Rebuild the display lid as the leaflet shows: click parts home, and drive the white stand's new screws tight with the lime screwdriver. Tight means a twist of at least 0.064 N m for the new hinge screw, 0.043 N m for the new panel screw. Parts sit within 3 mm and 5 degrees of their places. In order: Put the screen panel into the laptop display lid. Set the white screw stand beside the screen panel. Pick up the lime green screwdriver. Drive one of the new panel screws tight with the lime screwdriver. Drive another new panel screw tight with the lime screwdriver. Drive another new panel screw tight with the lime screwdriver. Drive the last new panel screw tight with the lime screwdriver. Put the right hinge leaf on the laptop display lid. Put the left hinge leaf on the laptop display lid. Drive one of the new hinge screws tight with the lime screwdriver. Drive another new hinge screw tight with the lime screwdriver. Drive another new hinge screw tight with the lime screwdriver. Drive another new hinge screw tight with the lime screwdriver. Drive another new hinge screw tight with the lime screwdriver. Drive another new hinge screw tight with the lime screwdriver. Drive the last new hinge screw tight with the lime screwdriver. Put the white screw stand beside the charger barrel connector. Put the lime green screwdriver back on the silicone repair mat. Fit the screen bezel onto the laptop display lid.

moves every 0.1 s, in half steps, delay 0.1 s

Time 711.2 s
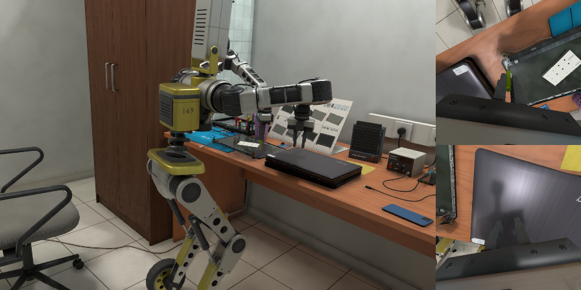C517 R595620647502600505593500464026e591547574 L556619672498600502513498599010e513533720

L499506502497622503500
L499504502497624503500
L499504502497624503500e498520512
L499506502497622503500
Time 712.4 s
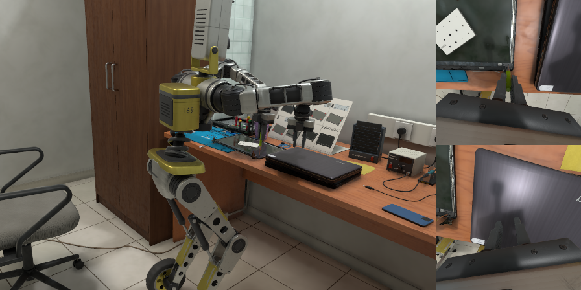C517 R595620647502600505593500464026e591547574 L556619672498600502531502405010e513544725

L499506502497622501500
L500506500497616501500
L500506500497574501500
hold
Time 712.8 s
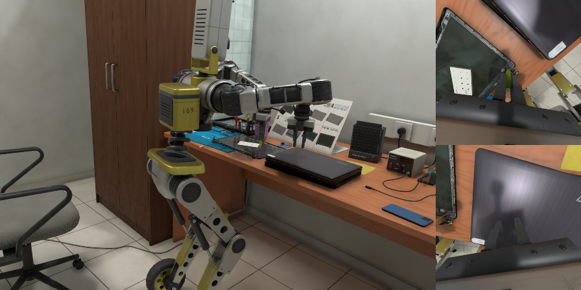C517 R595620647502600505593500464026e591547574 L556619672498600502450500413010e513546725

L499506502500506500500
hold
hold
L500500500500490500500
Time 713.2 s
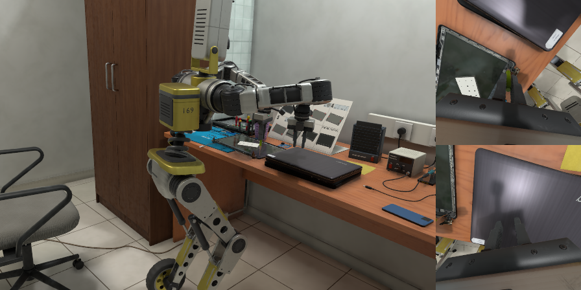C517 R595620647502600505593500464026e591547574 L556619672498600502446500416010e513546725

L502496501500474500500e498488499
L502496501501448498500
L499496502503420499500
L499498502503398499500
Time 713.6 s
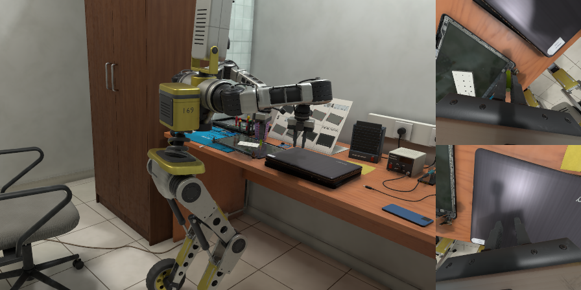C517 R596620647502600505593500464026e591547574 L556619672498600502472501404010e513544725

L499500502503386499500
L500500500503380499500e499484496
L500500500503380497500
L500500500503380497500
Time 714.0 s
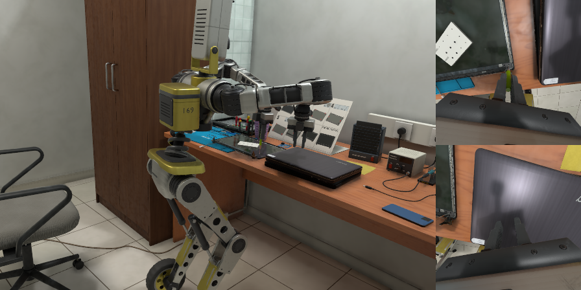C517 R596620647502600505593500464026e591547574 L556619673498600502554503416010e513541724

L498500499503380499500
L498498499503380499500e500482494
L500500500503378497500
L500500500503378497500
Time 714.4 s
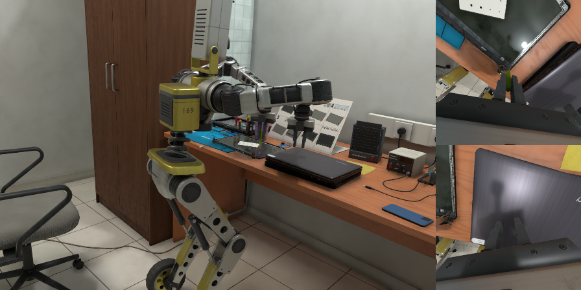C517 R596620647502600505593500464026e591547574 L556618673498600502599503490010e513538723

L498500499503380497500e498480493
L498500499503380497500
L500500500503380499500
L500500500501380498500e500478487
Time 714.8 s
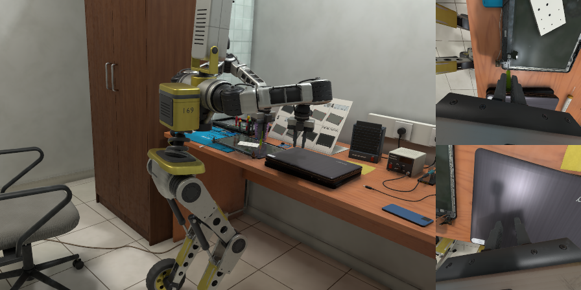C517 R596620647502600505593500464026e591547574 L555619672498600502570500572010e513535721

L500500500503380497500
L501500498503380497500
L501500498503378499500
L500500500503378499500e503474480
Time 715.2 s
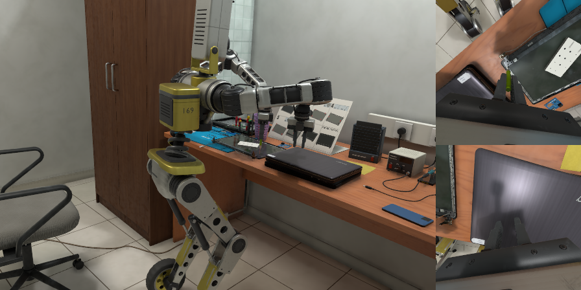C517 R596620647502600505593500464026e591547574 L556619672498600502487498599010e513530718

L500500500503380497500
L500498500503380497500
L500500500503380499500
L502500501503380499500
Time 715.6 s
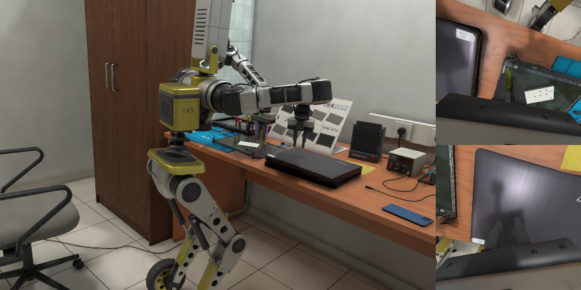C517 R596620647502600505593500464026e591547574 L556619672498600502414497551010e514524713

L503500499503380499500e502468467
L500500500503380499500
L500502500503388497500
L500504500501430498500
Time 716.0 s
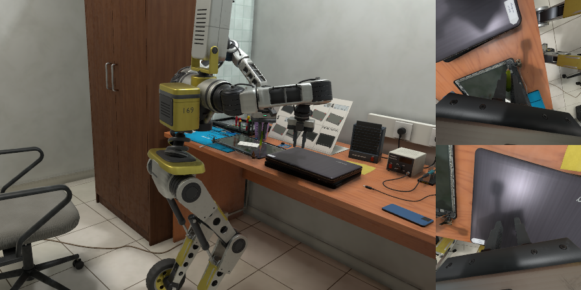C517 R596620647502600505593500464026e591547574 L556619672498600502406498466010e514517706

L500506500500474500500
L500506500
L500504500500508500500
L500504500500550500500
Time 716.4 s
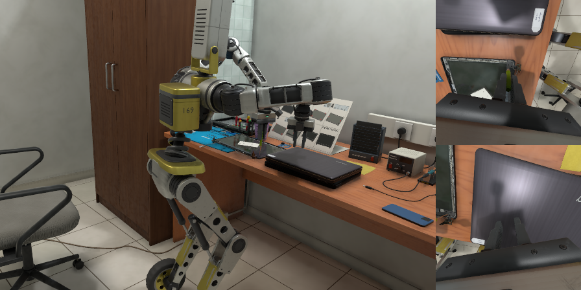C517 R595620647502600505593500464026e591547574 L556619672498600502415499447010e514517705

L500504500497596501500
L499504502497618503500
L499504502497622503500
L497504501497624501500
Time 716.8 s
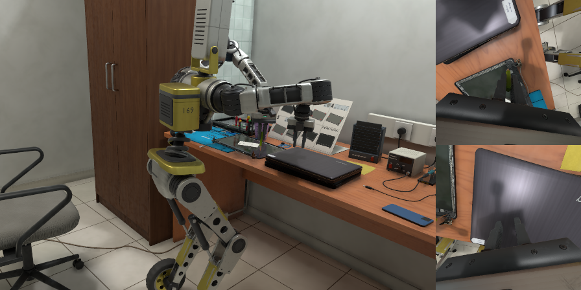C517 R596620647502600505593500464026e591547574 L556619672498600502401497512010e514523711

L498506499497624501500
L498504499497624503500
L499504502497624503500
L499506502495622502500e499528519
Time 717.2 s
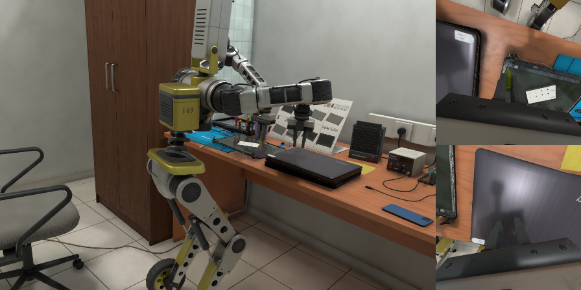C517 R596620647502600505593500464026e591547574 L556619672498600502448497585010e514529717

L499504502497622503500
L497504501497624503500
L497506501497624503500
L499506502497622503500
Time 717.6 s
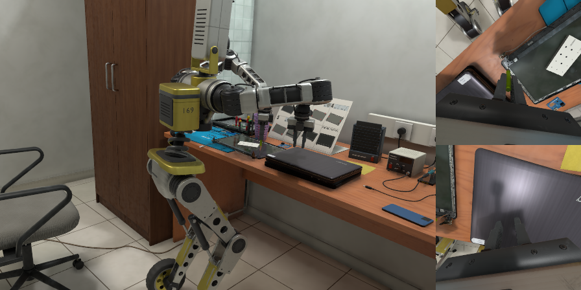C517 R596620647502600505593500464026e591547574 L556619672498600502535499594010e513534720

L499506502497622503500e501520509
L499506502497624503500
L499506502497624503500
L499506502497624503500
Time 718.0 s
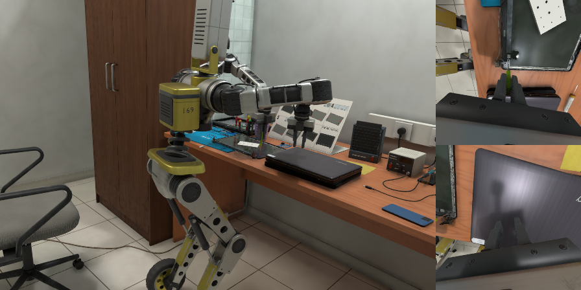C517 R596620647502600506593500464026e591547574 L556619672498600502595501531010e513538722

L499506502497622501500e499518508
L499506502497622501500
L500506500499624504500
L500506500499624504500
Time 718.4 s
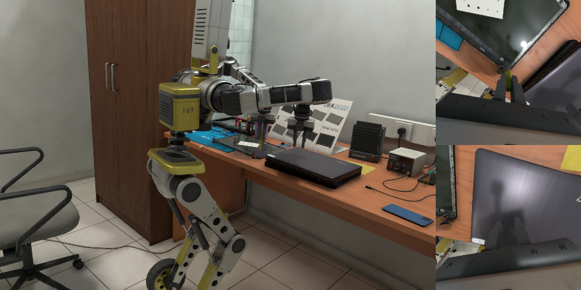C517 R595620647502600505593500464026e591547574 L556619673498600502584502445010e513541724

L500506500497622503500e501514503
L499506502497622503500
L499506502497624501500
L500506500497622501500
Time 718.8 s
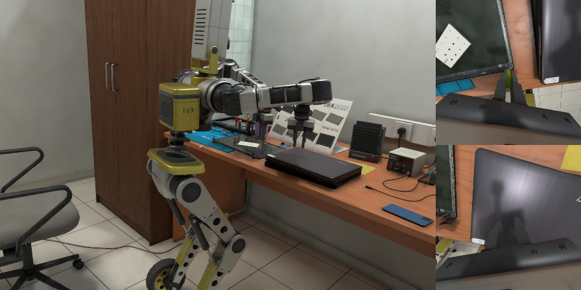C517 R595620647502600505593500464026e591547574 L556619672498600502509502400010e513544725

L500506500497614503500e502510501
L500506500499572502500
L500506500500528500500
hold
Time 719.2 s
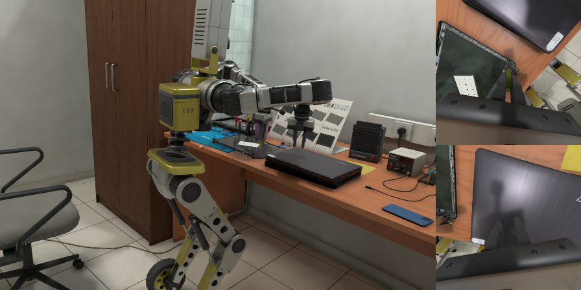C517 R595620647502600505593500464026e591547574 L556619672498600502447500415010e513545725

hold
L501500503500490500500
L501496503500474500500
L499494502503444499500
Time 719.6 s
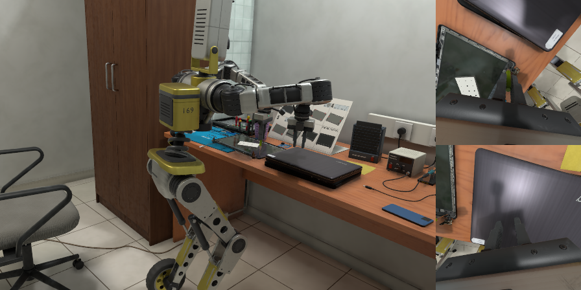C517 R596620647502600505593500464026e591547574 L556619672498600501450500413010e513545725

L500496500503418499500
L500498500503398499500
L502500501503386497500e499482496
L500500500503380497500
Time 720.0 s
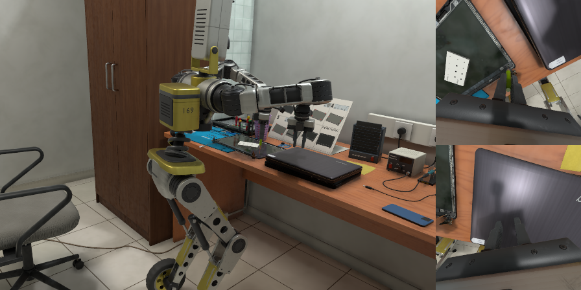C517 R596620647502600505593500464026e591547574 L556619673498600502512502401010e513543724

L500500500501380496500
L499500502501380498500
L499500502503380499500e500482494
L498500499503378499500
